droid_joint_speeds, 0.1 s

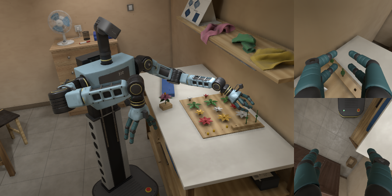R joints 111 34 -95 86 -73 98 143, 504 -139 327, 0 0 -100, 0 100 0, 112, tips 19 -66 131, 19 66 131, -19 66 131, -19 -66 131. L joints 6 54 6 80 46 -35 97, 594 595 155, 84 23 -50, 27 -96 0, 26, tips 19 21 131, 19 -21 131, -19 -21 131, -19 21 131. Torso joints 727. Base. Camera 1199 -626 956, -69 53 -48, 64 76 -8

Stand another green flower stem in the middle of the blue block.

[0.00, 0.00, 0.00, 0.00, 0.00, 0.00, 0.00, 0.00, 0.000, 0.000, 0.000, 0.000, 0.000, 0.000, 0.000, 0.000, 0.000, 0.000, 0.000, 0.000, 0.08, -0.20, -0.18, -0.38, 0.05, 0.36, -0.26, 0.77, 0.000, 0.000, 0.000, 0.000, 0.000, 0.000, 0.000, 0.000, 0.000, 0.000, 0.000, 0.000, 0.000, 0.000, 0.000, 0.00]
